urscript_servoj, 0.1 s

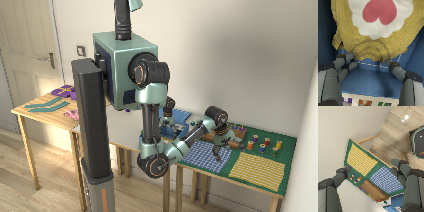R joints -11 12 128 10 -90 -153, 434 -269 1049, 42 0 -91, -85 34 -40, 92, tips 0 -55 146, 12 54 147, -12 54 147. L joints 0 9 80 9 -80 -47, 405 299 828, 0 0 -100, -70 71 0, 68, tips 0 41 146, 12 -46 147, -12 -41 147. Torso joints 916. Base. Camera -313 -1114 1819, 38 81 -44, 91 -42 0
servoj([-0.1989, 0.2136, 2.2293, 0.1741, -1.5795, -2.6663]) # right
rq_move(70) # right
set_thumb([0.000, -0.055, 0.146]) # right
set_index([0.012, 0.054, 0.147]) # right
set_middle([-0.012, 0.054, 0.147]) # right
servoj([-0.0042, 0.1500, 1.3926, 0.1486, -1.3878, -0.8156]) # left
rq_move(118) # left
set_thumb([0.000, 0.041, 0.146]) # left
set_index([0.012, -0.046, 0.147]) # left
set_middle([-0.012, -0.041, 0.147]) # left
set_torso([0.916])
set_base([0.000, 0.000, 0.0000])

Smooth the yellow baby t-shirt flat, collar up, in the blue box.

rq_move(69) # right
servoj([-0.0159, 0.1582, 1.4375, 0.1563, -1.4200, -0.8101]) # left
rq_move(120) # left
set_index([0.012, -0.045, 0.147]) # left
set_base([0.000, 0.000, -0.0003])
